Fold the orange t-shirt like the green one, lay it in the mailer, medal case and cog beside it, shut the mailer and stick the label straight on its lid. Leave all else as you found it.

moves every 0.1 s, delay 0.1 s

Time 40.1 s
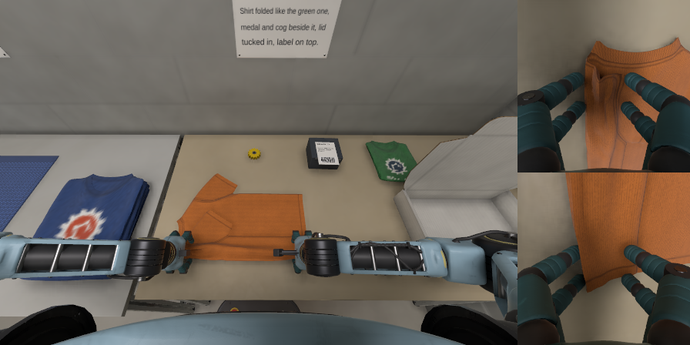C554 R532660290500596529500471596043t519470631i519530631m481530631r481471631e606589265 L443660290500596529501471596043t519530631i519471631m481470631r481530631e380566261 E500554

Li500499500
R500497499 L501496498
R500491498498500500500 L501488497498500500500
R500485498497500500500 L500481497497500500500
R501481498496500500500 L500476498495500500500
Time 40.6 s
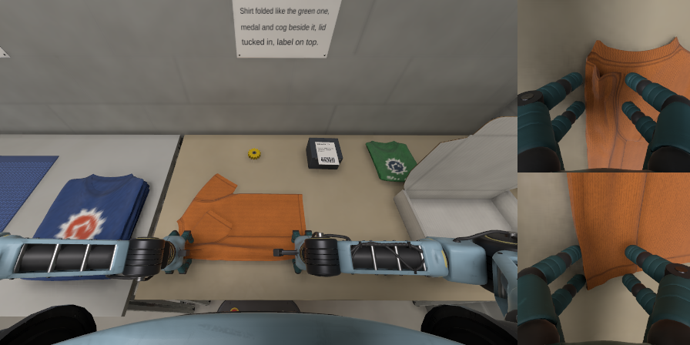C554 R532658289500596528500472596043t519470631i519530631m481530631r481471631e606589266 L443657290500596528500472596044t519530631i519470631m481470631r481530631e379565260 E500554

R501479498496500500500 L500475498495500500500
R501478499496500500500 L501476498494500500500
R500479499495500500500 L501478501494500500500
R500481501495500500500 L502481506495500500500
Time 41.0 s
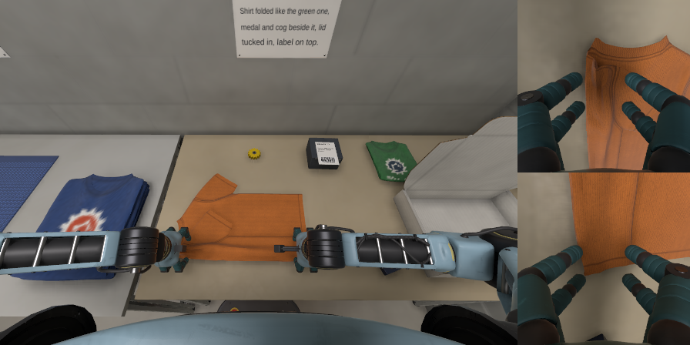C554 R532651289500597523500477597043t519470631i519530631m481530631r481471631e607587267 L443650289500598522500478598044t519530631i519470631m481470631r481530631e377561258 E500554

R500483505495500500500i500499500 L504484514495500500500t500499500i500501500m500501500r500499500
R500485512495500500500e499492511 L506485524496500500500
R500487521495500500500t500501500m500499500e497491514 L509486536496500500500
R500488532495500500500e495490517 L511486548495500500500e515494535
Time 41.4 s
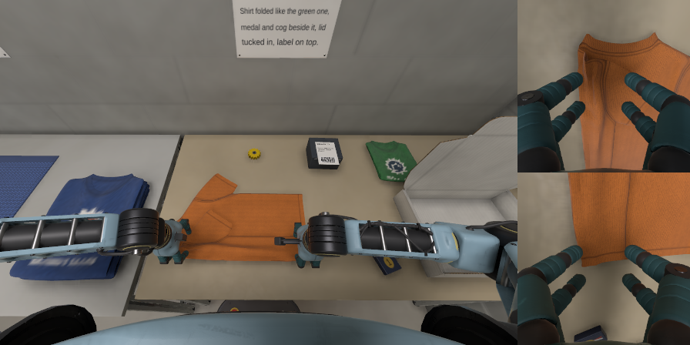C554 R532646292500598518500482598043t519470631i519529631m481530631r481471631e607584270 L444645295500599517500483599042t519529631i519471631m481471631r481529631e378560262 E500554

R500488541495500500500i500499500r500501500 L514487558495500500500t500499500i500501500m500501500r500499500
R501489549495500500500 L516489565495500500500
R501491553495500500500t500503500i500497500m500496500r500503500 L517491567495500500500t500497499i500504499m500504499r500496499
R500493553495500500500t500501500i500499500m500499500r500501500 L517493565495500500500t500499500i500501500m500501500r500499500
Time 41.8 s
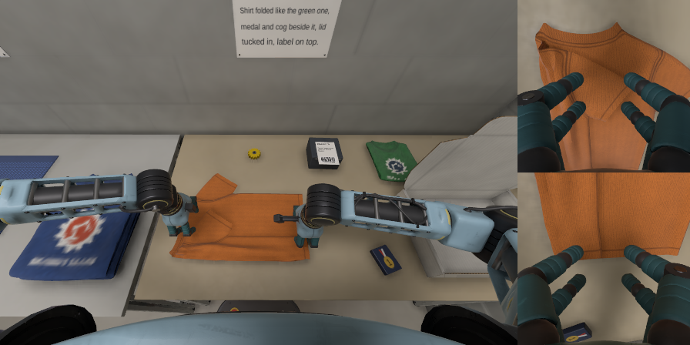C555 R532643305501599512500488599040t519472631i519529631m481529631r481471631e604582275 L448642314500599511501489599040t519528631i519472631m481472631r481528631e386559275 E500554

R500496550495500501500t500503500i500497500m500496500r500503500 L516497560496500499500t500498499i500504499m500504499r500496499
R500500545496500501500t500500499i500499500m500499500r500501500 L515501556497500499500t500500501i500500501m500500501r500500501
R500504540496500501500 L514505551497500499500t500498500i500503500m500503500r500497500e534504531
R500507537497500500500 L513509547498500500500t500500501i500499500m500500501r500501500
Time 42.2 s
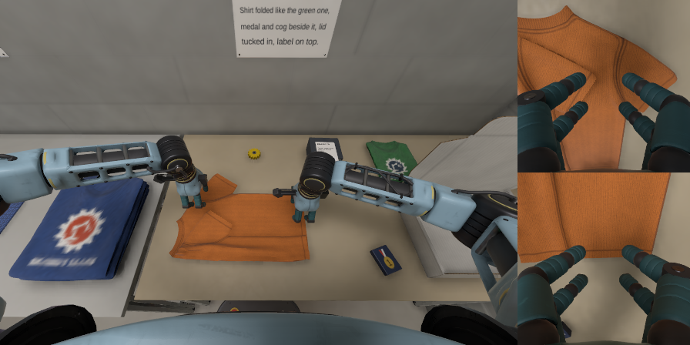C555 R532643320500600507500493600037t519473631i519527631m481526631r481473631e599581280 L453642332500600506501494600037t519527631i519474631m481474631r481526631e395560285 E500554

R501510534497500500500t500501500i500499500r500501500 L512512543498500500500t500499500i500501500r500499500
R501512531 L510514540498500500500r500501500
R500513527498500500500i500497499m500496499r500503499 L509515536r500500501
R500514524t500505499i500491498m500491498r500508498 L508516532499500500500m500501500
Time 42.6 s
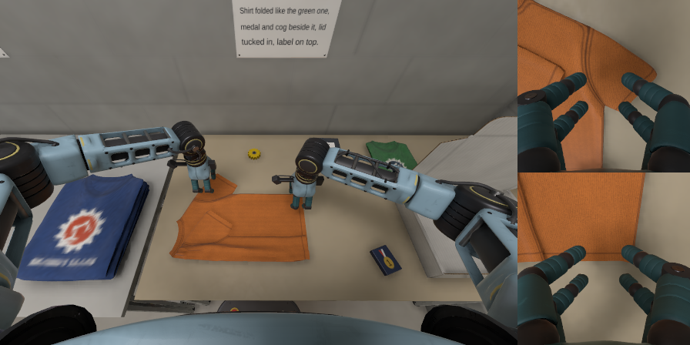C555 R532647330500600503500497600035t519474631i519526631m481526631r481474631e594582284 L457646345501600502501498600035t519526631i519474631m481474632r481526631e406563293 E500554

R500514521498500500500t500501500i500497500m500497500r500502500 L507515528r500499500
R501513519i500501501m500502501r500499501 L505515524499500501500
R500512517499500500500m500504501 L505514521
R500511515t500499501 L504513519
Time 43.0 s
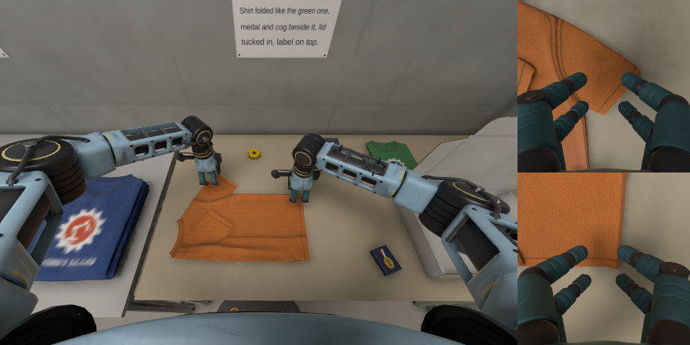C555 R533651337500600501500499600032t519475631i519523631m481524631r481476631e589583286 L459651353501600500501500600035t519526631i519475631m481474632r481525631e415566296 E500554

R500509511499500500500 L504511515500500500500
hold
hold
hold
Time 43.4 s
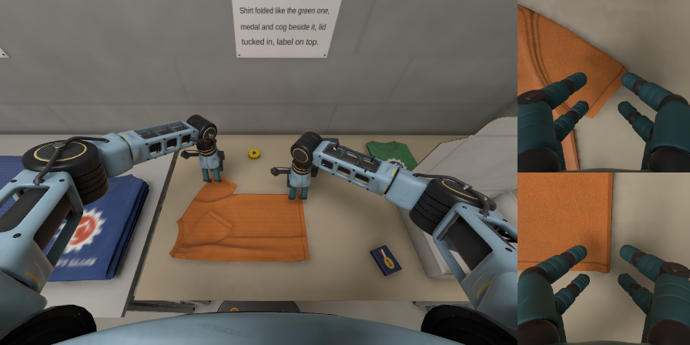C555 R533654340500600499500501600033t519475631i519525631m481525631r481475631e586583287 L460653357501600500501500600035t519526631i519475631m481474632r481525631e421568298 E500554

hold
hold
R500502498t500501500 L499502498
R500504497i500499500m500499500r500501500 L499504497
R500508496499500500500t500505499i500494499m500494499r500506499 L499507495
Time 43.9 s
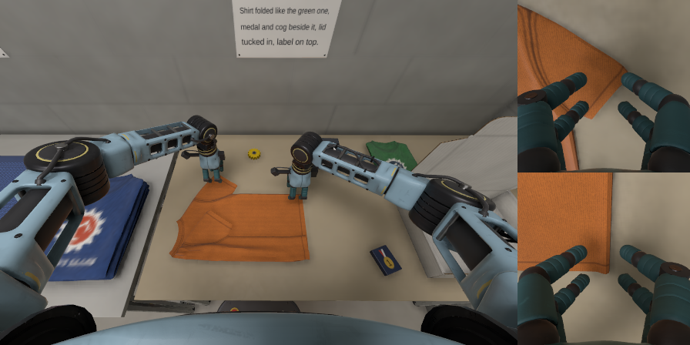C555 R532654339500600500500500600033t519475631i519525631m481525631r481475631e586584287 L460654357501600500501500600035t519526631i519475631m481474632r481525631e421569298 E500554

R500510495t500502500i500498500m500497500r500503500 L500510493
R500513494498500500500t500504499i500495499m500495499r500505499 L500512493
R500515494498500500500t500499500i500501500m500501500r500499500 L500514493
R500515494498500500500t500499500r500499500e495503501 L500515494
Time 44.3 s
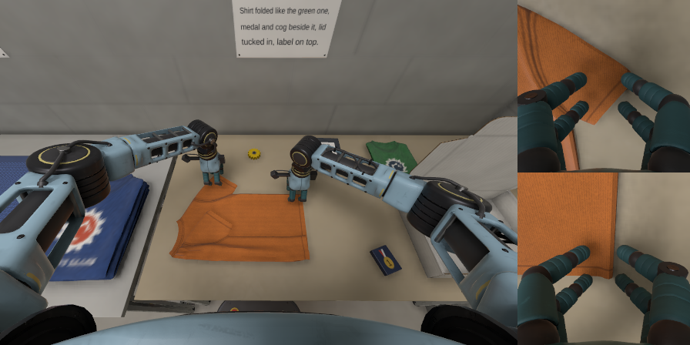C555 R532658338500600498500502600025t519479631i519521631m481520631r481479630e585585287 L460658356500600500501500600035t519526631i519475631m481474632r481525631e421570297 E500554

R500515495 L500515495
R500512496 L500512496
R500510497 L500509497
hold
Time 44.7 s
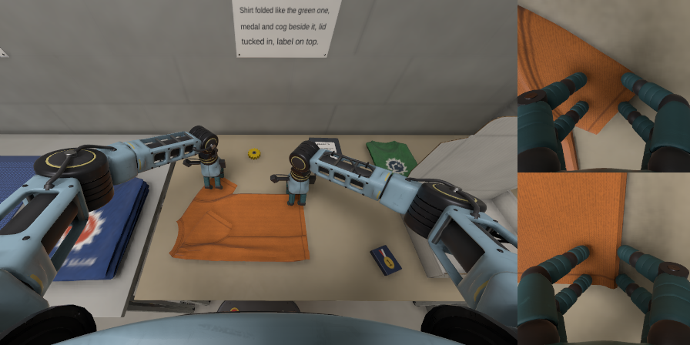C555 R532662337500600497500503600028t519478631i519522631m481522631r481478631e584586287 L460662355501600500500500600035t519526631i519475631m481474632r481525631e422572297 E500554

L500503498
hold
Rt500500501 Lt500499500
Rt500502500i500497500m500497500r500503500
Rt500505499i500492498m500492498r500508498 Lm500500499
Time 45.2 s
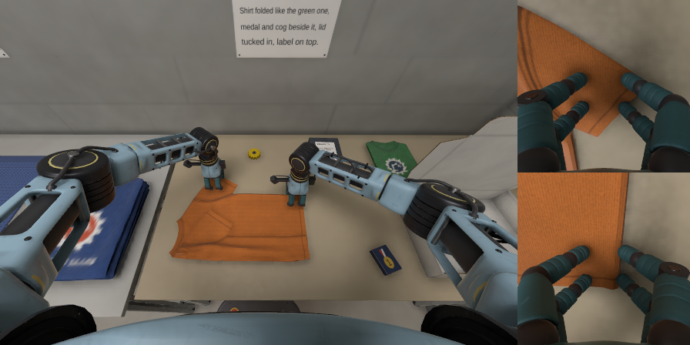C555 R532662337500600497500503600028t519478631i519522631m481522631r481478631e584586287 L460662355501600500500500600034t519526631i519475631m481475631r481525631e422573297 E500554

Rt500506498i500490498m500490498r500509498 Lm500501500
Rt500509497i500486496m500486496r500514496 L500501498t500495499i500508498m500509498r500492498
R501501498t500510497i500486495m500486495r500514495 L500501497t500489497i500517495m500517495r500483495
Rt500509497i500487495m500488495r500513495 L500501496t500481493i500528489m500528488r500472489
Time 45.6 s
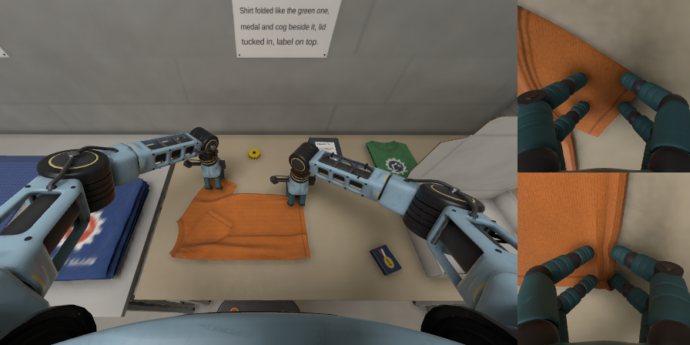C555 R532663337500600496500504600010t519485629i519512628m481512628r481489628e584586287 L460662355501600500501500600029t519523631i519478630m481479630r481522630e422573297 E500554

R500500496t500507499m500491497r500509497 L500501495t500477490i500532483m500532483r500468483
R500500496t500504500i500495499m500493498r500507498 L500500494t500483493i500524488m500524488r500477488
R500500495t500505499i500493498m500491497r500509497 L500499494t500489496i500515493m500519491r500482491
R500500495t500507498i500489496m500488495r500512495 L500499495r500482492
